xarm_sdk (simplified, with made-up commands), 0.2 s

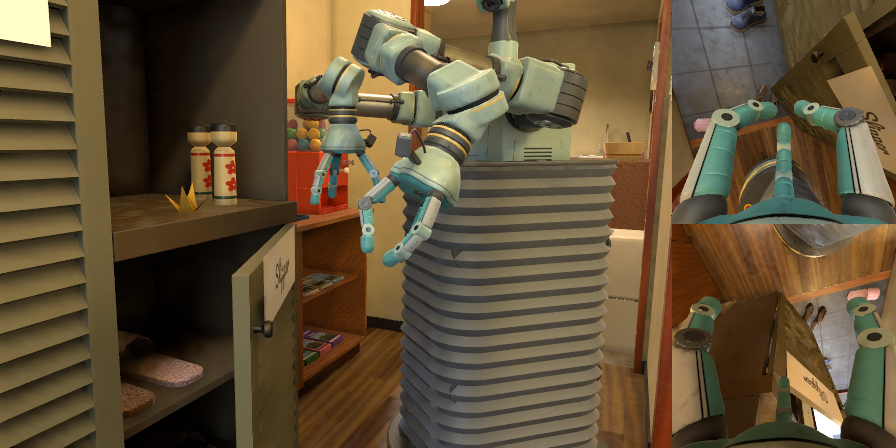R 417 34 885, 0 0 -100, 0 100 0, 142, tips 0 -82 147, 71 41 147, -71 41 147. L 499 484 854, 55 8 -83, 78 -41 48, 23, tips 0 22 145, 15 -9 144, -15 -9 144. Camera 757 1133 993, -28 -95 -14, -96 28 0
right.set_servo_cartesian([416.9, 34.0, 884.8, -179.9, -0.1, 180.0])
right.set_gripper_position(850)
right.move_thumb(0.0, -81.8, 146.7)
right.move_index(70.7, 40.8, 146.7)
right.move_middle(-70.7, 40.8, 146.7)
left.set_servo_cartesian([499.3, 484.4, 853.6, 150.2, -16.6, 71.6])
left.set_gripper_position(135)
left.move_thumb(0.0, 22.0, 145.4)
left.move_index(15.4, -9.2, 144.4)
left.move_middle(-15.4, -9.2, 144.4)

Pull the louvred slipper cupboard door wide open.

right.set_servo_cartesian([412.2, 29.3, 886.5, -180.0, -0.1, 180.0])
left.set_servo_cartesian([530.0, 479.5, 836.7, 141.4, -16.5, 82.8])
left.set_gripper_position(199)
left.move_thumb(0.0, 24.8, 146.7)
left.move_index(21.3, -12.4, 146.5)
left.move_middle(-21.1, -12.7, 146.3)
